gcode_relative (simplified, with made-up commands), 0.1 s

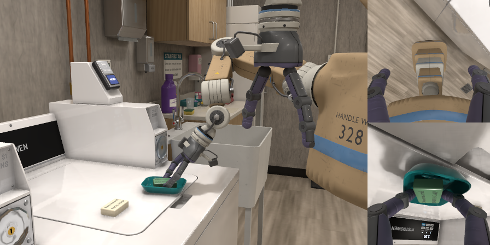R 355 -462 944, 57 -24 -79, 33 94 -5, 41, tips 0 -29 145, 0 28 146. L 347 -4 1180, 0 0 -100, 0 -100 0, 126, tips 0 75 146, 0 -74 147. Camera 691 425 1286, -40 -90 -18, -92 40 0

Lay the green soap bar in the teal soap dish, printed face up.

T1 G91 G1 X0.3 Y0.0 Z8.8 A0.0 B0.0 C0.0 S45.9
